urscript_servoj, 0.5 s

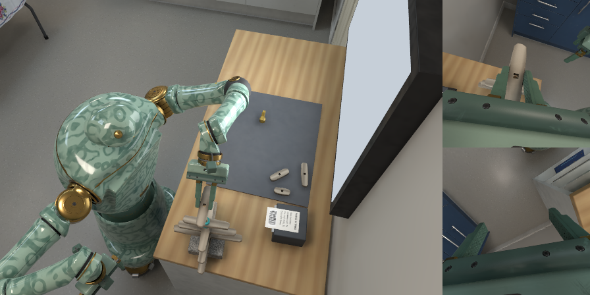R joints 78 97 -34 140 159 -129 99, 338 -367 121, 0 0 -100, 9 100 0, 110. L joints 131 22 -73 98 -97 78 -9, 515 -67 309, 24 -68 -70, -95 -33 0, 27. Torso joints 147. Base. Camera 770 -401 1239, -28 47 -84, 87 49 -1
servoj([1.3653, 1.6883, -0.6003, 2.4446, 2.7684, -2.2600, 1.7357]) # right
rq_move(0) # right
servoj([2.2845, 0.3904, -1.2791, 1.7127, -1.6857, 1.3580, -0.1602]) # left
rq_move(193) # left
set_torso([0.147])
set_base([0.000, 0.000, 0.0000])

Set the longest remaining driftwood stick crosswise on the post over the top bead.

servoj([1.3650, 1.6877, -0.5996, 2.4446, 2.7692, -2.2610, 1.7367]) # right
servoj([2.2726, 0.4016, -1.3067, 1.7456, -1.6879, 1.3153, -0.1331]) # left
rq_move(255) # left
set_base([0.000, 0.000, 0.0001])
